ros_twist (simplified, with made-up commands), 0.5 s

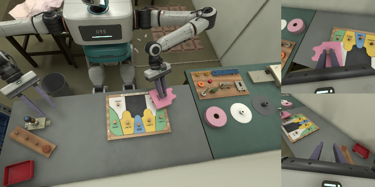R 500 -251 158, 59 49 -64, 65 -76 0, 44. L 441 294 76, 53 23 -82, 39 -92 -1, 16. Base. Camera 780 89 805, -44 11 -89, 13 99 5

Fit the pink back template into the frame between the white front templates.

right_twist: {linear: {x: 0.000, y: 0.000, z: 0.000}, angular: {x: 0.00, y: 0.00, z: 0.00}}
right_gripper: {position: 0.045}
left_twist: {linear: {x: 0.005, y: -0.060, z: 0.000}, angular: {x: 0.00, y: 0.00, z: -0.75}}
left_gripper: {position: 0.000}
cmd_vel: {linear: {x: 0.000, y: 0.000}, angular: {z: 0.000}}
